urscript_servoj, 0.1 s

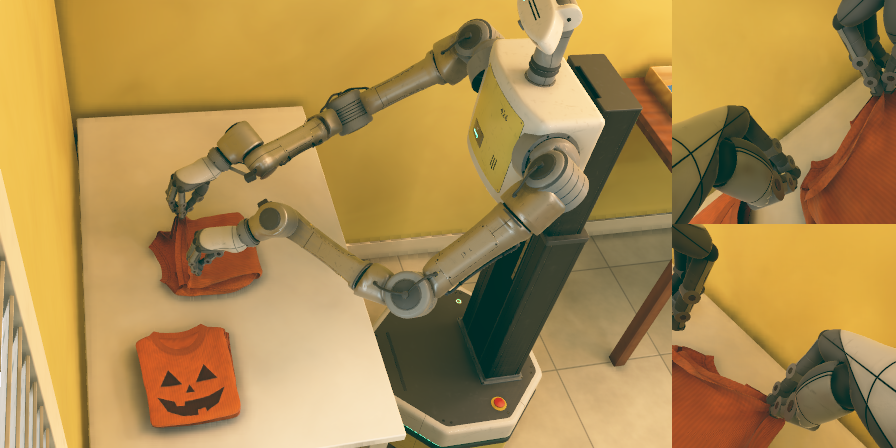R joints 43 19 -35 75 17 -48 28, 826 -105 881, 29 10 -95, 91 29 30, 0, tips 18 46 135, 26 52 135, 5 54 137, -11 52 131. L joints 44 18 -47 77 1 -58 57, 798 58 875, 30 -3 -95, -95 8 -30, 0, tips 18 -48 133, 26 -57 137, 6 -50 133, -11 -55 132. Torso joints 755. Base. Camera 932 1303 2365, -23 -65 -72, -97 21 12
servoj([0.7454, 0.3402, -0.6155, 1.3040, 0.3016, -0.8319, 0.4926]) # right
rq_move(255) # right
set_thumb([0.018, 0.046, 0.135]) # right
set_index([0.026, 0.052, 0.135]) # right
set_middle([0.005, 0.054, 0.137]) # right
set_ring([-0.011, 0.052, 0.131]) # right
servoj([0.7709, 0.3140, -0.8287, 1.3431, 0.0122, -1.0064, 1.0029]) # left
rq_move(255) # left
set_thumb([0.018, -0.048, 0.133]) # left
set_index([0.026, -0.057, 0.137]) # left
set_middle([0.006, -0.050, 0.133]) # left
set_ring([-0.011, -0.055, 0.132]) # left
set_torso([0.755])
set_base([0.000, 0.000, 0.0000])

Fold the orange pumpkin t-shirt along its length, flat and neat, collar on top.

servoj([0.7463, 0.3407, -0.6150, 1.3041, 0.3029, -0.8322, 0.4922]) # right
set_thumb([0.023, 0.083, 0.114]) # right
set_index([0.019, 0.032, 0.124]) # right
set_middle([0.005, 0.040, 0.128]) # right
servoj([0.7812, 0.3091, -0.8291, 1.3246, 0.0263, -1.0042, 0.9961]) # left
set_thumb([0.017, -0.041, 0.134]) # left
set_index([0.027, -0.062, 0.138]) # left
set_middle([0.006, -0.060, 0.136]) # left
set_ring([-0.011, -0.061, 0.132]) # left
